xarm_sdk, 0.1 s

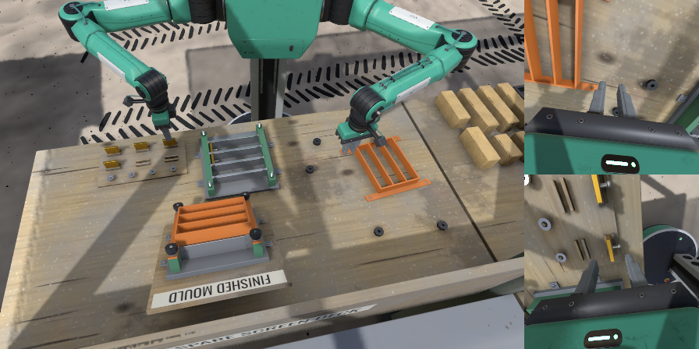R 458 -364 86, 0 0 -100, -99 -17 0, 44. L 557 243 115, 0 0 -100, 29 -96 0, 19. Base. Camera 1188 -58 953, -54 2 -84, 1 100 1
right.set_servo_cartesian([458.5, -364.3, 86.5, -179.9, 0.2, -80.1])
right.set_gripper_position(342)
left.set_servo_cartesian([556.6, 243.1, 114.7, 180.0, 0.1, 17.1])
left.set_gripper_position(145)
base.move(0.0, 0.0, 0.0)

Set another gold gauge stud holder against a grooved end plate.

right.set_servo_cartesian([459.3, -367.8, 79.6, -180.0, 0.1, -80.0])
right.set_gripper_position(157)
left.set_servo_cartesian([556.4, 243.2, 114.9, 180.0, 0.0, 17.1])
base.move(-0.1, 0.0, 0.0)
